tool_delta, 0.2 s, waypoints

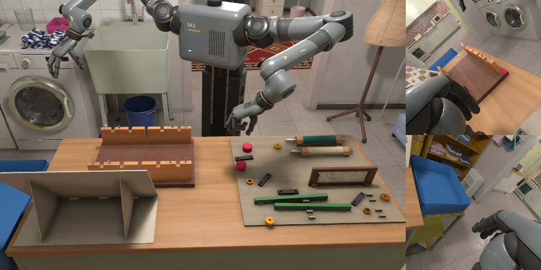R -567 614 1281, 0 100 0, -76 0 -65, 96, tips 17 -13 122, 29 106 123, 6 107 125, -18 107 121. L 142 664 921, -1 100 0, 99 1 -12, 28, tips 17 -24 124, 26 -69 125, 6 -69 125, -13 -40 67. Base. Camera 839, 1 60 80, 100 -1 0

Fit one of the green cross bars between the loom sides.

R500501500 L476544505499500473499t500500500i500501500m500500500r500500500 B500500500
